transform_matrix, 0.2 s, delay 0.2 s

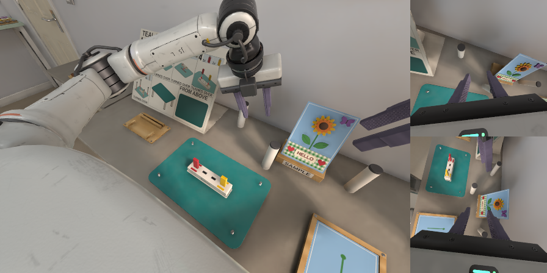R 501 -71 230, 15 41 -90, 99 -4 15, 50. L 529 155 159, 41 -16 -90, 35 -88 31, 50. Base. Camera 134 47 461, 55 41 -73, 59 -81 0
right matrix: -0.030 0.988 0.153 0.501 0.909 -0.036 0.415 -0.071 0.415 0.152 -0.897 0.230; gripper: 0.050
left matrix: 0.842 0.355 0.407 0.529 0.447 -0.881 -0.158 0.155 0.302 0.314 -0.900 0.159; gripper: 0.050
base: 0.000 0.000 0.000

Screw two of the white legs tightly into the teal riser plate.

right matrix: -0.144 0.989 0.033 0.557 0.985 0.140 0.097 -0.139 0.091 0.046 -0.995 0.172
left matrix: 0.565 0.775 0.283 0.566 0.820 -0.566 -0.086 0.185 0.094 0.281 -0.955 0.158
